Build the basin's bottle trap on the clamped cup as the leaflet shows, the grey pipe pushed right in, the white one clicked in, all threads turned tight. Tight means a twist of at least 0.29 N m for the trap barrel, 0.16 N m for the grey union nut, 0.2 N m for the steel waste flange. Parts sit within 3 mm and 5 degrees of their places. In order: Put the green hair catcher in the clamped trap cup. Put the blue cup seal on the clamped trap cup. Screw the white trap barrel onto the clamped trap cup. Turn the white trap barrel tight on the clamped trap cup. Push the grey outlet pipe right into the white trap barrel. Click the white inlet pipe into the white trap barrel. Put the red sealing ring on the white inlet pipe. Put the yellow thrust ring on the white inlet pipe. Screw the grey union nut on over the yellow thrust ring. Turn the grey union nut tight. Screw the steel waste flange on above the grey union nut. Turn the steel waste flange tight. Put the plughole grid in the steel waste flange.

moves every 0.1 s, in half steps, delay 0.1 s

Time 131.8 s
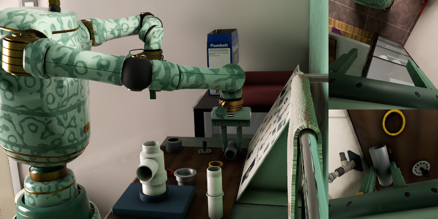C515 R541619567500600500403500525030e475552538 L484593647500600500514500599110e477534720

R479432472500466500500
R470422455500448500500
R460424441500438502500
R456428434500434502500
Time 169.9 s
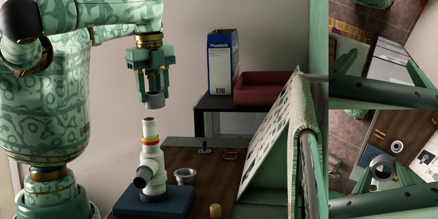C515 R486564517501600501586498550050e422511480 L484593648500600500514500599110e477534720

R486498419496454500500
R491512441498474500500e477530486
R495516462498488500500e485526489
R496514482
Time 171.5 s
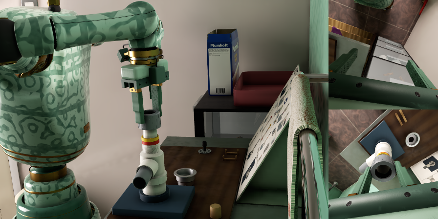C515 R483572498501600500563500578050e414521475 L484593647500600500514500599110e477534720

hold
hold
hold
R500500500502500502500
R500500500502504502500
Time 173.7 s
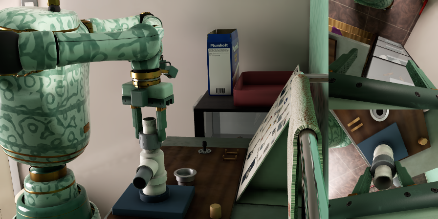C515 R484583498500600500587500450050e415526474 L484593648500600500514500599110e477534720

R500502500500570500500
R498500500500596500500
R498500498500608500500
R498500498500612502500
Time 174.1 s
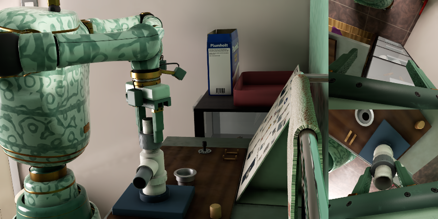C515 R484583498500600500554500416050e415527474 L484593647500600500514500599110e477534720

R498500498500616502500
R498500500500616502500e502498498
R498498500500616502500
R498498498500614502500
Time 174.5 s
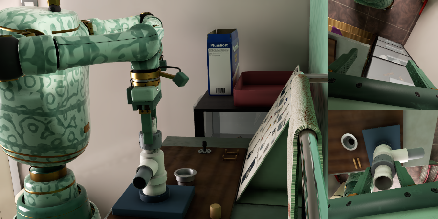C515 R484583498501600500474501403050e415528474 L484593648500600500514500599110e477534720

R498498498500616502500
R498498500500616502500
R496498500500614502500
R496498500500614502500
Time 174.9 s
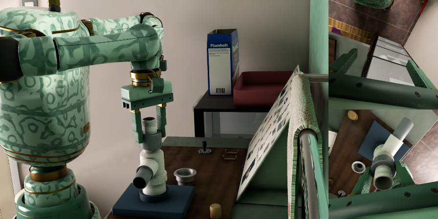C515 R484583498501600500410501455050e415530474 L484593648500600500514500599110e477534720

R496498500500614502500e498498498
R496498500502616502500
R496498500502614502500
R496498500502614502500
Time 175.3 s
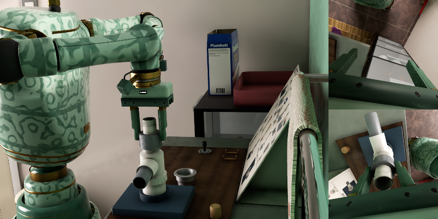C515 R484583498500600500412501547050e415531474 L484593648500600500514500599110e477534720

R496498500502612502500
R496498500502608502500
R498498500502584500500
R498498500502556500500
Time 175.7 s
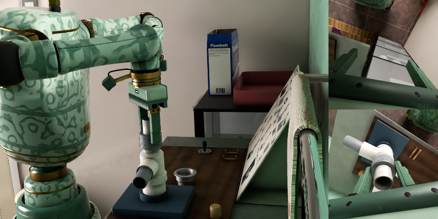C515 R483583498500600500464500593050e415532474 L484593648500600500514500599110e477534720

R498498500502528500500
hold
hold
R498498500502500500512
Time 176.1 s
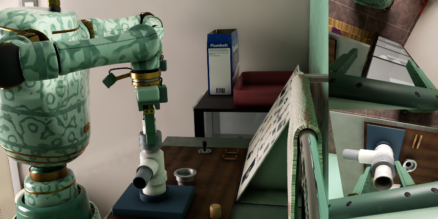C515 R483584498500600500490500599050e415532474 L484593647500600500514500599110e477534720

hold
R498498500500496500500
R498500500500482500500
R498500502500462500500
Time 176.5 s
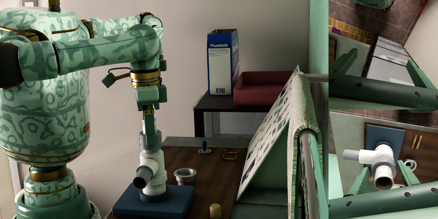C515 R483583498500600500487500599062e415532474 L484593647500600500514500599110e477534720

R500498500500434500500e500490500
R500498500500406500500
R500498500500392500500
R498500500500390500500
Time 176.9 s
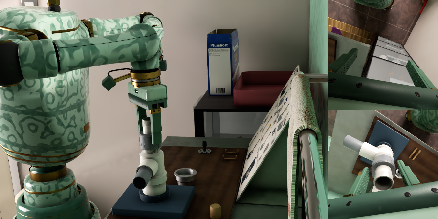C515 R483583498500600500446500584062e415531474 L484593647500600500514500599110e477534720

R500500500500388500500
R500500500500386500500
R500498502500388500500e502490500
R498498502502388500500
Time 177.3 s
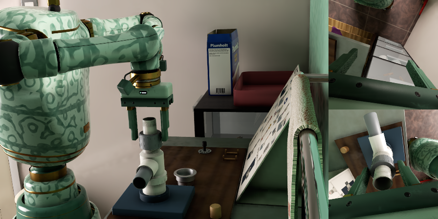C515 R483584498500600500401500517062e415531474 L484593647500600500514500599110e477534720

R498498500502388500500
R500500498500388500500
R500500500500390498500
R500498502500388498500
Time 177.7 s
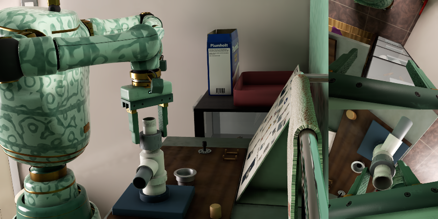C515 R483583498500600500428500431062e415529474 L484593647500600500514500599110e477534720

R498498500500388500500e500490500
R498500500500388500500
R500498500502388500500
R500500500502386500500
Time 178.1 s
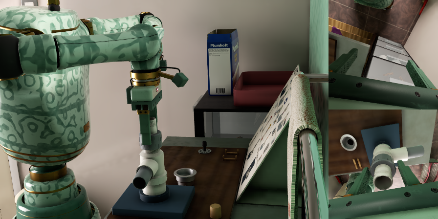C515 R483583498500600500491500400062e415528474 L484593647500600500514500599110e477533720

R500500500500388498500
R498498500500390498500e498490500 Le502500500
R498498500500386500500
R500498500500388500500
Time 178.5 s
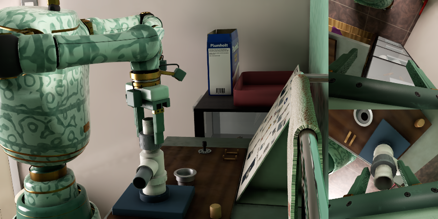C515 R483584498500600500568500426062e415527474 L484593647500600500514500599110e477534720

R500498500500388500500
R498498500500386500500
R500500500500388500500
R500500502502388500500e500492502
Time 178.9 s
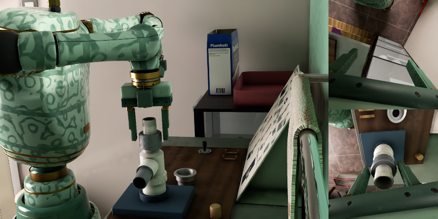C515 R483583498500600500600500501062e415526474 L484593647500600500514500599110e477533720

R500498500502390500500
R498498500500396500500
R498500500500418500500
R500500500500446500500
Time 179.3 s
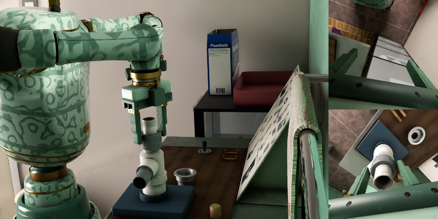C515 R483583498500600500569500573062e415525474 L484593647500600500514500599110e477533720

R500500500500472500500
R500498500500492500481
hold
hold
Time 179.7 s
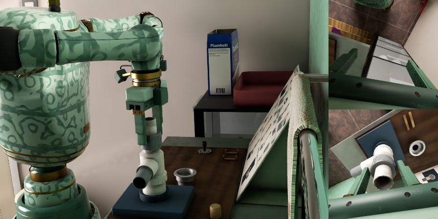C515 R484583498500600500548500588051e415525475 L484593647500600500514500599110e477533720

hold
R498500500500504500500
R498500500500518500500
R498500500500538500490
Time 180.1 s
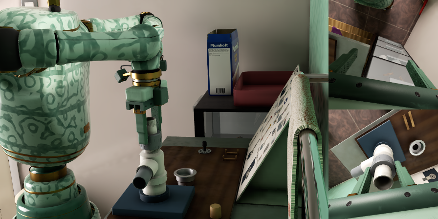C515 R484583498500600500553500585051e415525474 L484593647500600500514500599110e477533720

R498500500500568500500
R498500500500594500500e498500500
R498500500500608500500
R498500500498612500500
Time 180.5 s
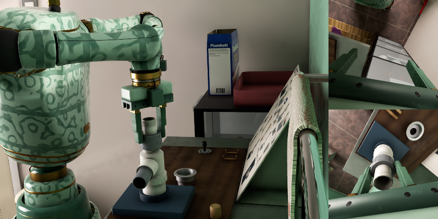C515 R484583498500600501588500547051e415525474 L484593647500600500514500599110e477533720

R498500500498612500500
R498500500500612502500
R498500500500614502500
R498500500500614502500e502502502
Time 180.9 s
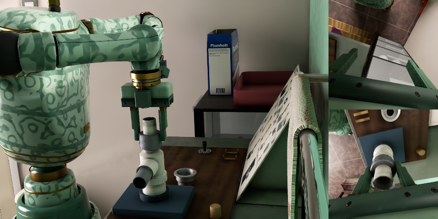C515 R484584498500600500594500466051e415527474 L484593647500600500514500599110e477533720

R498500500500612502500
R498500500500614502500
R498500500500612502500
R498500500500614502500
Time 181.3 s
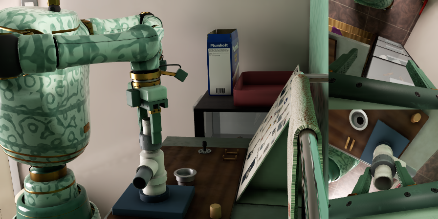C515 R484584498501600500538500407051e415528474 L484593647500600500514500599110e477533720

R498500500500614502500e502500498
R498500500500612502500
R498500500500614502500
R498500500500614500500
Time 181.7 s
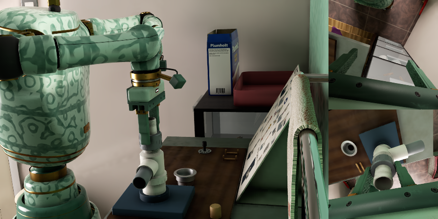C515 R484584498500600500448500415051e415529474 L484593647500600500514500599110e477533720

R498500500500614500500
R498500500500612500500
R498500500500614500500e502500500
R498500500500614500500
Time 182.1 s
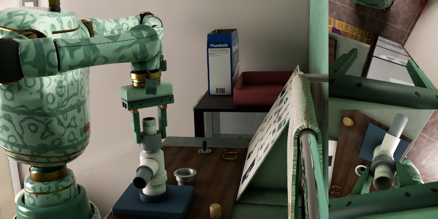C515 R484584498500600500404500472051e415530474 L484593647500600500514500599110e477533720

R498500500500612500500
R498500500500612500500
R498500500500614500500
R498500500500614500500
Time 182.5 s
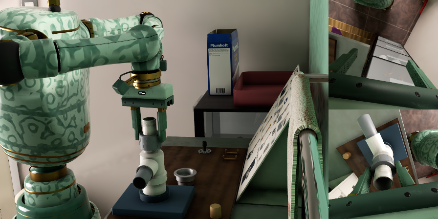C515 R484584498500600500414500552051e415531474 L484593647500600500514500599110e477533720

R498500500500612500500e502496500
R498500500500604500500
R498500500500582500500
R498500500500554500500
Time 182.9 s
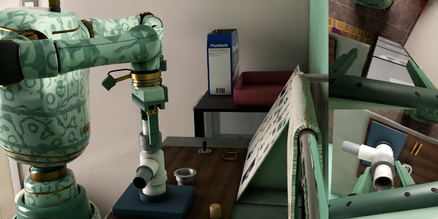C515 R484584498500600500476500597051e415531474 L484593647500600500514500599110e477534720

R498498500500528500500
hold
hold
R498498500500500500511
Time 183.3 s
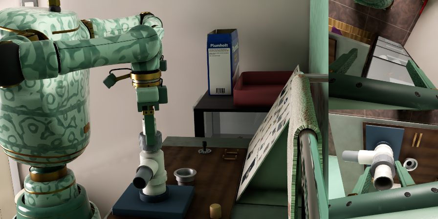C515 R484584498500600500494500600051e415532474 L484593647500600500514500599110e477533720

hold
hold
hold
R500500500500498500500
R500500500500482500500
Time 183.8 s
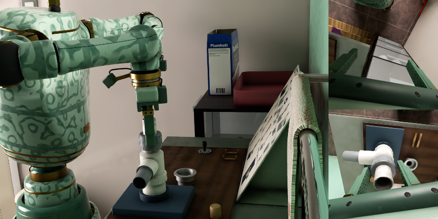C515 R483584498500600500494500600062e415532474 L484593647500600500514500599110e477533720

R498500500500462500500
R498498500500432500500
R500498500500406500500
R500500500500392500500
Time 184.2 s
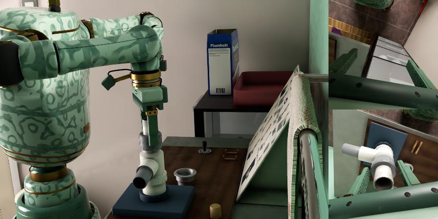C515 R483584498500600500466500594062e415531474 L484593647500600500514500599110e477533720

R500500500500388500500
R498498500500386500500
R498498500500388500500e500490500
R498500502500388500500
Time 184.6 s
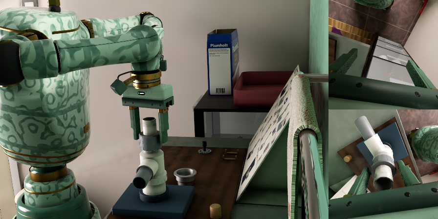C515 R483584498500600500408500540062e415531474 L484593647500600500514500599110e477533720

R500500502500388500500
R500500500502386500500
R500498500502388500500
R498498500500388498500
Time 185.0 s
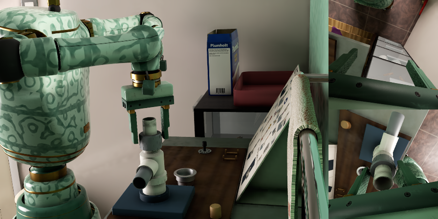C515 R484584498499600500409500459062e415530474 L484593647500600500514500599110e477533720

R498498500500386498500e498490500
R500498500500386500500
R500500500500386500500
R498502500502388500500
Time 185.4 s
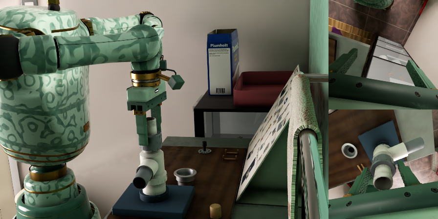C515 R484584498500600500470500405062e415528474 L484593647500600500514500599110e477533720

R498498500502388500500
R500498500500388498500
R500498500500388498500e500490502 Le502500500
R498500500500388500500
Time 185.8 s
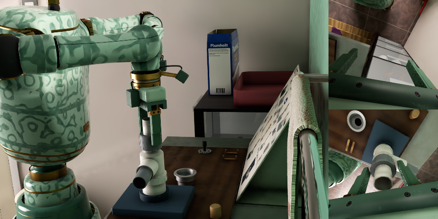C515 R483584498500600500550500413062e415528474 L484593647500600500514500599110e477533720

R500498500500386500500
R500498500500388500500
R498498500500388500500
R498500500502388500500
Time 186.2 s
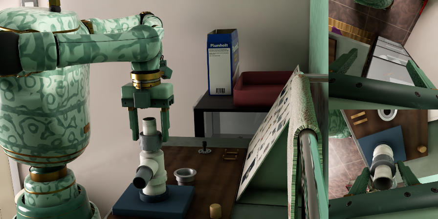C515 R483584498500600500598500479062e415526474 L484593647500600500514500599110e477533720

R500500500502386500500e498490502
R500500500500388500500
R498498502500394500500
R498498502500418500500
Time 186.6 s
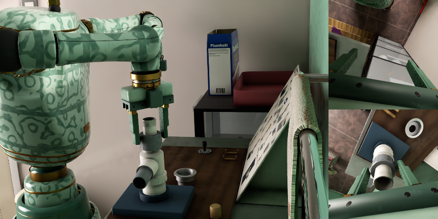C515 R483584498500600500582500557062e415525474 L484593647500600500514500599110e477533720

R500498500500446500500
R500500500500472500500
R500500500500492500481
hold
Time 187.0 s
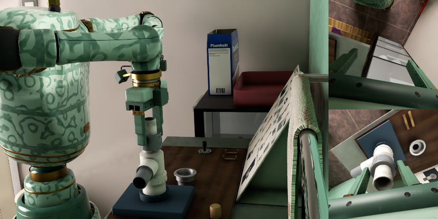C515 R483584498500600500549500587062e415524475 L484593647500600500514500599110e477533720

hold
hold
R498498500500504500500
R498498500500518500500
